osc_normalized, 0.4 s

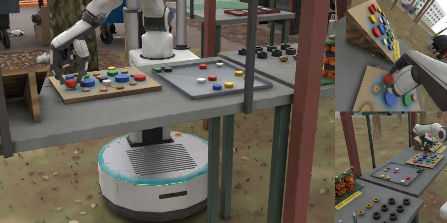R 681 -447 57, 0 0 -100, -18 -98 0, 20, tips 21 39 176, 22 95 178, 9 64 89, -15 60 79, -31 60 72. Camera 2175 -516 483, -90 24 -35, 26 97 -1

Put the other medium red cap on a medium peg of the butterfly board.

[-0.002, -0.009, -0.053, 0.000, 0.000, 0.000, 0.94, 0.000, 0.000, 0.000, 0.000, 0.000, 0.000, 0.000, 0.000, 0.000, 0.000, 0.000, 0.000, 0.000, 0.000, 0.000]
